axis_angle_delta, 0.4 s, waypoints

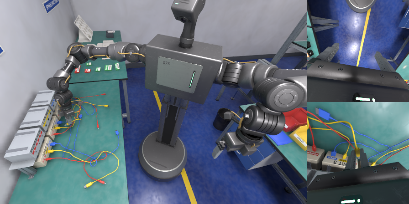R 397 -618 99, 22 -6 -97, 31 95 0, 14. L 401 292 382, 0 0 -100, -49 87 0, 110. Camera 735 77 883, -67 -22 -71, -35 93 5

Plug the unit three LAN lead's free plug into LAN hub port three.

right position: -2.5 -6.3 2.6; rotation: 0.00 0.00 -1.00 31.7; gripper: 0.0
left position: 0.0 0.0 0.0; rotation: 0.09 -0.39 -0.92 0.1
